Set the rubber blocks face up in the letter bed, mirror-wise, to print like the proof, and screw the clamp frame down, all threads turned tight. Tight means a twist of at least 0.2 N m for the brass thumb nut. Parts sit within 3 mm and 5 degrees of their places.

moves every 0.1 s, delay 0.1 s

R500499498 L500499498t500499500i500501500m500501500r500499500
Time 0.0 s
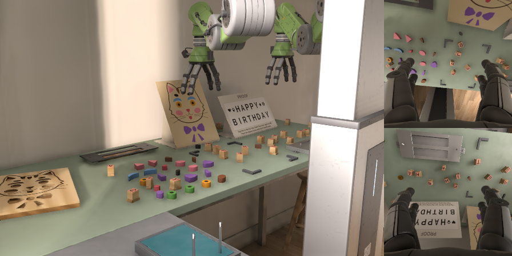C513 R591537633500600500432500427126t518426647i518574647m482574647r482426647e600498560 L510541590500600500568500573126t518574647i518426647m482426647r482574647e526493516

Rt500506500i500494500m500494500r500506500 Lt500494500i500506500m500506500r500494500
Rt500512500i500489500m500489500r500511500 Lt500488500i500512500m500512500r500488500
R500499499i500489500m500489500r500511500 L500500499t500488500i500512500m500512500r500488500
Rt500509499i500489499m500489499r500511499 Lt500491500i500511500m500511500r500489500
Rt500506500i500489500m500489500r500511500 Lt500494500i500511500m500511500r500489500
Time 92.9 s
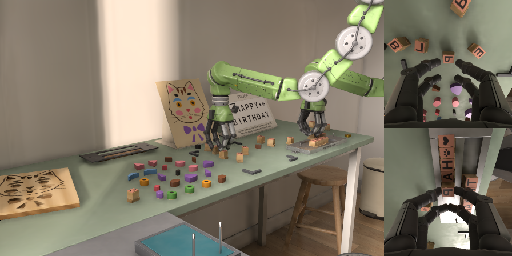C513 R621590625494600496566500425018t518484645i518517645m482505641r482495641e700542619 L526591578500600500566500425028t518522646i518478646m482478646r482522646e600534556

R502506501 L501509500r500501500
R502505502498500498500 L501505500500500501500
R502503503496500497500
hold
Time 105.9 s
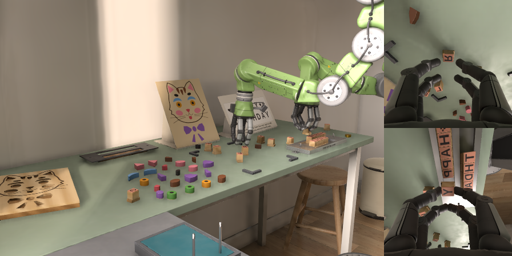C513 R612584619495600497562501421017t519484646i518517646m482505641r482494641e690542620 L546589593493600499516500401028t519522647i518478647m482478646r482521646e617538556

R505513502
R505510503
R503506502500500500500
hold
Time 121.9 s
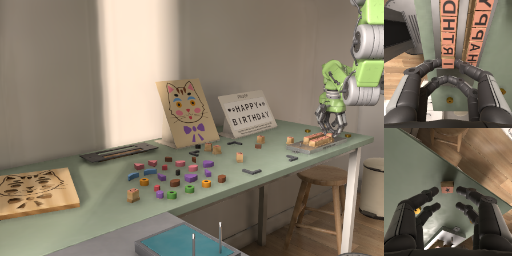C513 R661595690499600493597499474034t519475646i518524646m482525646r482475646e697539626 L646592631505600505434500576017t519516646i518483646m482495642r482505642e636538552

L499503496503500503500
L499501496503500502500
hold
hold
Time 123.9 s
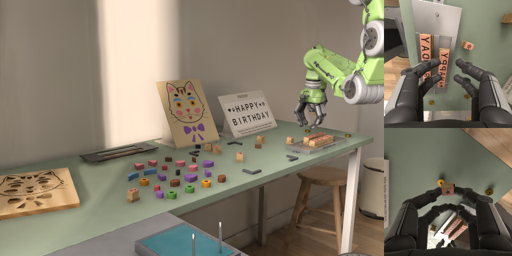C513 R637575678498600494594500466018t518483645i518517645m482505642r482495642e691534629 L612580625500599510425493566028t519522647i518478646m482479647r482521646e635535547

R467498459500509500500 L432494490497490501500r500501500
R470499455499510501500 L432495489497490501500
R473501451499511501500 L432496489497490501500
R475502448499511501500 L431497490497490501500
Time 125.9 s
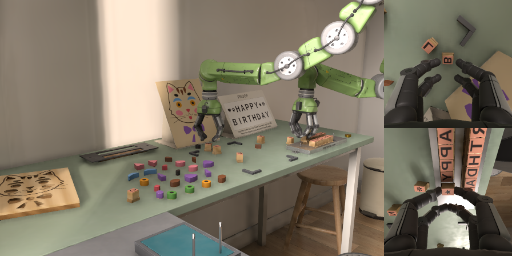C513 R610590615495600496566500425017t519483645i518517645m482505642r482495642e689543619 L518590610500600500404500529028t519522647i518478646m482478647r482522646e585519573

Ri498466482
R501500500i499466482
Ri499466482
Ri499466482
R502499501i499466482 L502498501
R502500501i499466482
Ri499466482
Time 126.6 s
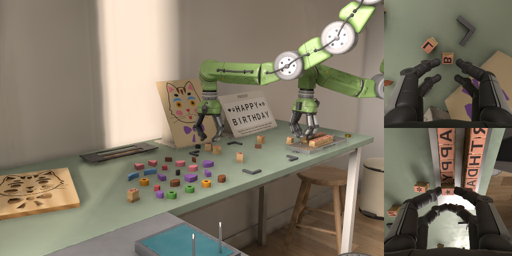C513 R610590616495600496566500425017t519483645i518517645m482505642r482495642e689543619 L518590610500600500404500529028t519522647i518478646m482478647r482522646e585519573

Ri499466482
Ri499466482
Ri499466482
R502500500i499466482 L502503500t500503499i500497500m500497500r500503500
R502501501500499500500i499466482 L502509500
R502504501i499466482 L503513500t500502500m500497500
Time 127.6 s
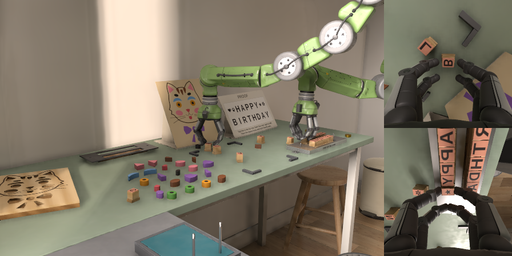C513 R611593616496600495567499425017t519483645i518517645m482505642r482495642e689543619 L519595610500600500404500529034t519525647i518475646m482475647r482525646e585519573

R502500502i499466482
Ri499466482
Ri499466482
Ri499466482
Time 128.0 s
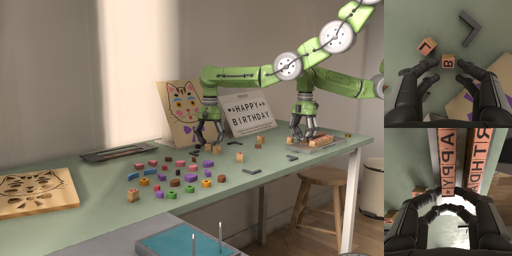C513 R611593617497600493566496425017t519483645i518517645m482505642r482495642e689543620 L518595610500600500404500529034t519525647i518475646m482475647r482525646e585519573

R501500501499500500500t500513495i499481493m500489494r500512494 Lt500494500i500505500m500506500r500495500
R501500501498500499500t501500500i500499500m500499500r500501500 Lt500488500i500511500m500511500r500489500
R501499501498500498500t500499500i500501500m500501500r500499500 Li500511500m500511500r500489500
Rt500498500i500501500m500501500r500499500 Lt500493497i500509497m500509497r500491497
R501500501499500499500t500498499i500501499m500501499r500498499 Lt500486493i500522491m500519491r500481491
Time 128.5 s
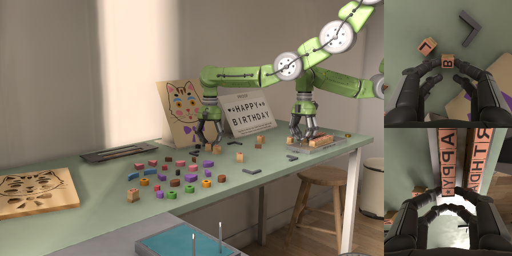C513 R611593617499600490566493425022t519482646i518519646m482506642r482493643e688542620 L518595610500600500404500529020t519517648i518480647m482485647r482515647e585519573

Rt500498500i500501500m500502500 Lt500478488i500533482m500528483r500472484
R501495500r500499500 L503493500t500477488i500533482m500525485r500475485
R501487500t499500500i500501500m500501500 L505481501500501500500t500477488i500534481m500520488r500480488
R502483503500501500500t500501500m500507502r500493502 L513470503500503500500t500475488i500535481m500522488r500478488
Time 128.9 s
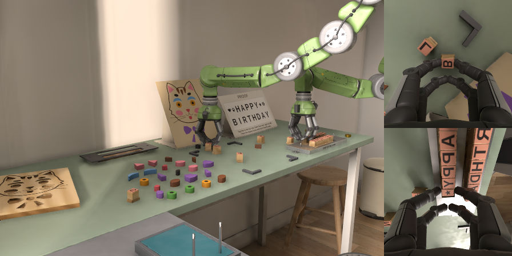C513 R611592617500599490566492425025t519479646i518520646m482508642r482491642e687542620 L519594610500600500404500529017t519516646i518482646m482495641r482505641e586520573

R504483509500504500500t500500501i500501500m500510503r500491503 L524464505500504500500i500536481
R507485518500508500500t500499501i500501501m500511504r500490504 L539466507500505500500
R510487527500511500500m500508503r500492503 L553471510500506499500
R513491535500515499500m500505502 L563479511499507499500
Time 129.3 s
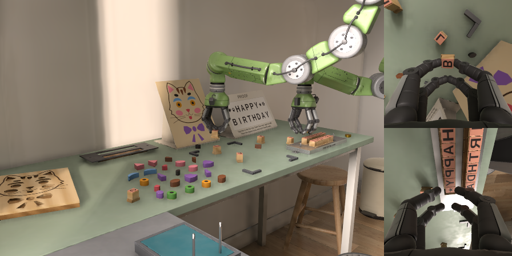C513 R612586621499599490562492422026t519479646i518521646m482516645r482484645e688542621 L528581612499600500406499534017t519515646i518482646m482495642r482505642e594523571

R515494540501517499500t500499500m500503501r500497501 L568485512499507499500
R517497545502519500500 L570491512499508499500
R519499549502521499500 L570494512500509498500
R522500551502522499500r500499500 L570497512500509498500
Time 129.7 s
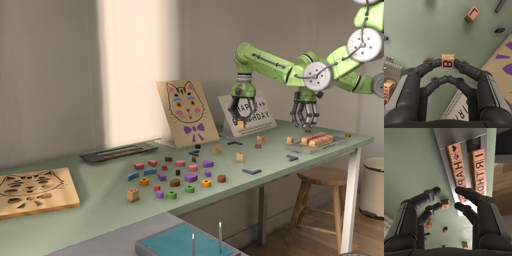C513 R619583640496600491538493408027t519478646i518522647m482521647r482479647e691542623 L558574618498600500411498545017t519515646i518482646m482495642r482505642e616529565

R524501553503523499500 L570500513499509498500
R527502554503524498500 L570501513499509499500
R530501554503524497500 L570502512500509499500
R534500554503524497500 L571503512500509499500
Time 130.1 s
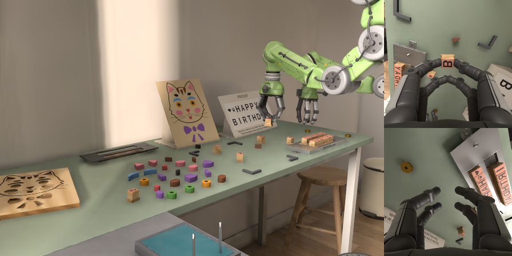C513 R629583663496600494505494400027t519478646i518522647m482521647r482478647e693542625 L587574624499600500417499556017t519515646i518482646m482495642r482505642e628531559

R538500552504524497500 L570504512500509499500
R542499548503524497500 L570506512500509498500
R544497544502523497500 L570507511500509498500
R544496540502521498500 L570509511500508499500
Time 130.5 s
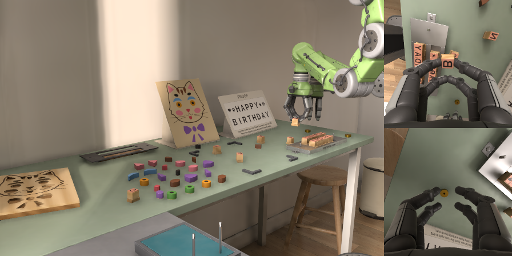C513 R643583682498600498475497403027t519478646i518522647m482521647r482478647e693541628 L612575628499600500424499565017t519515646i518482646m482495642r482505642e632532557

R543496536502519498500 L569511511500507499500
R540495531501517498500 L563514511500506499500
R535495526501515499500 L555517509500505498500
R527496519501511499500 L541517506500504498500
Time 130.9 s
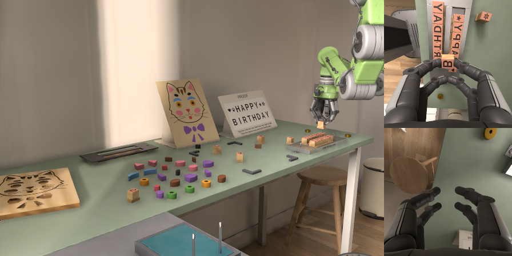C513 R660582698499600499448499414027t519478646i518522647m482521647r482478647e694541632 L639580634498600500431499572017t519515646i518482646m482495642r482505642e636535559

R518498511501507499500 L524515503501503499500
R509498505501504499500 L510514500
L500514497
L497512496
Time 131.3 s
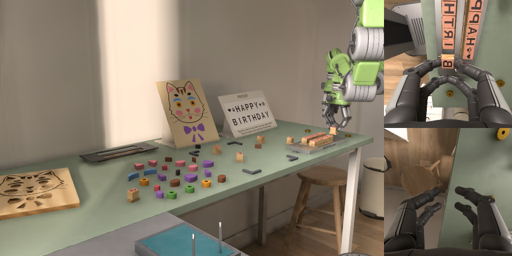C513 R669581704499600500438500421027t519478646i518522647m482521647r482478647e695540635 L651587636499600500434500575017t519515646i518482646m482495642r482505642e638537561

R500499498 L498508496
L499504498
hold
hold
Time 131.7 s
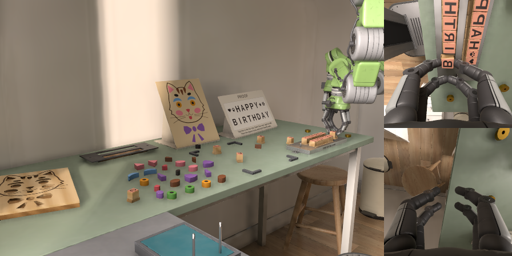C513 R669581704500600500438500421027t519478646i518522647m482521647r482478647e695540635 L650590635500600500434500575017t519515646i518482646m482495642r482505642e638538559

hold
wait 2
R499499498 L499500498
L499500497
R499499498
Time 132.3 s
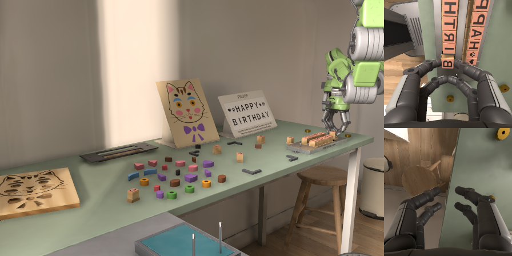C513 R669581704500600500438500421027t519478646i518522647m482521647r482478647e695540634 L650590635500600500434500575017t519515646i518482646m482495642r482505642e638538559

hold
hold
L500500499
L499500499
L496501499499500499500
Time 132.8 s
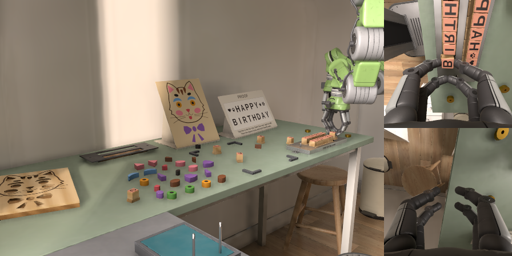C513 R668581704500600500438500421027t519478646i518522647m482521647r482478647e695540634 L650591635500600500434500575017t519515646i518482646m482495642r482505642e638538559

L496502499
L498503499499500500500
L500504499501500501500
L501505498503500502500
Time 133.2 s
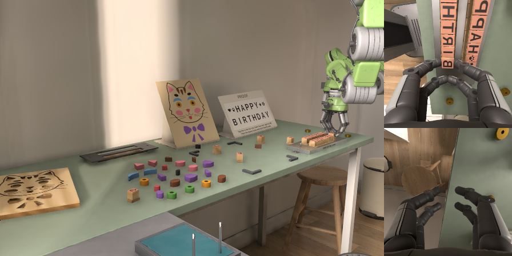C513 R668581704500600500438500421027t519478646i518522647m482521647r482478647e695540634 L649592635500600499434501575017t519515646i518482646m482495642r482505642e638538559

L502504498503500503500
L501502498502500502500
hold
R500499499
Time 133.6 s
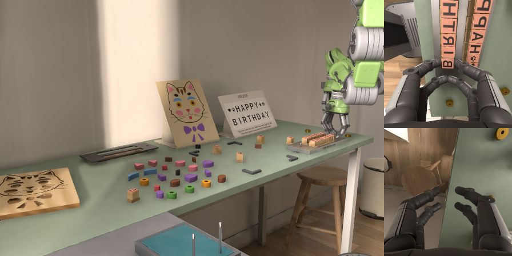C513 R668581704500600500438500421027t519478646i518522647m482521647r482478647e695540634 L649593634497600502434497575017t519515646i518482646m482495642r482505642e638538558

hold
R498500497500498500500 Lt500487495i500520492m500512494r500488494
R493501495500494500500 L501499498502500501500t500499500i500501500m500501500r500499500
R486503491500490500500 L501499498502500502500t500501500i500499500m500499500r500501500
R480505486500486500500 L501500498502500502500t500501500i500499500m500499500r500501500
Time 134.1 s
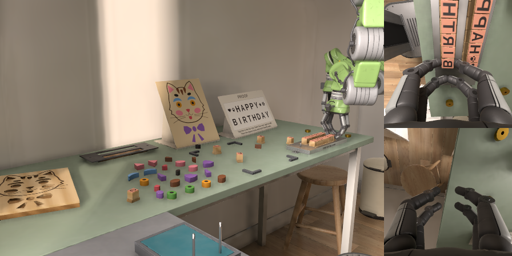C513 R667581703500600500441500419027t519478646i518522647m482521647r482478647e694540634 L649593634497600503434496575019t519516646i518482646m482494643r482505642e638539557

R474506482500483500500 L500500498t500502499i500499499m500499499r500502499
R469506478500480500500 Li500498500m500498500r500502500
R465505473500477501500 L500495499t500503499i500496500m500497500r500503500
R462504468501476502500 L500488499t500502500i500497500r500502500
